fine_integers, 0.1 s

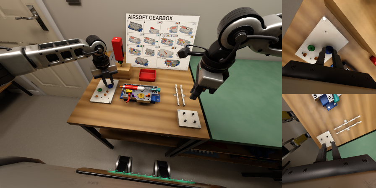R 360 -160 151, 0 0 -100, 96 -27 0, 18. L 478 220 41, 0 0 -100, 49 -87 0, 22. Base. Head 6 52. Camera 115 8 439, 61 6 -79, 11 -99 0
35970,-16004,15145,24968,19018,-7,1751,47764,22039,4109,-30343,-7981,-6,2235,0,0,0,1053,9069

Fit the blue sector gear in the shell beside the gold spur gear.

35971,-16009,15149,24970,19017,-6,1752,47747,22055,4129,-30426,-8003,15,35,0,0,0,1044,9069
